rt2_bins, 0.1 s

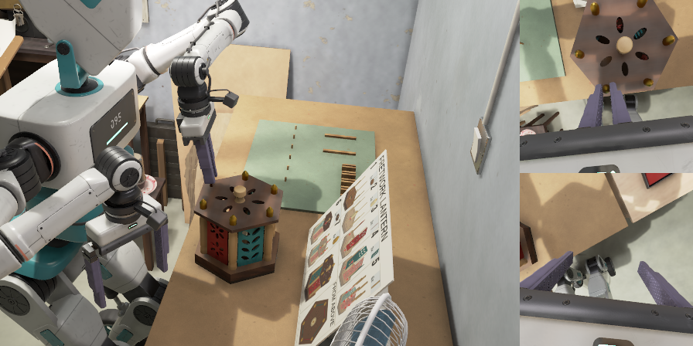R 319 -299 147, 0 0 -100, -50 -87 0, 128. L 359 29 188, 17 2 -99, 14 -99 0, 15. Base. Camera 735 -1008 948, -20 80 -56, 96 27 4

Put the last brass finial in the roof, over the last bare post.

0 128 128 128 128 128 128 0 128 128 126 128 128 128 255 128 128 128
